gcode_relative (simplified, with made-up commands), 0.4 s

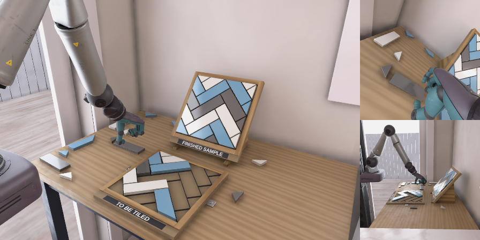R 527 -58 42, 0 0 -100, 98 -22 0, 31, tips 16 15 107, 16 78 107, 7 44 74, -10 40 66, -21 39 59. Base. Camera -192 -581 501, 84 38 -40, 41 -91 0

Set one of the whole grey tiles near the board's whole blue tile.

G91 G1 X6.4 Y7.9 Z-8.3 A-0.3 B0.2 C1.3 S30.4
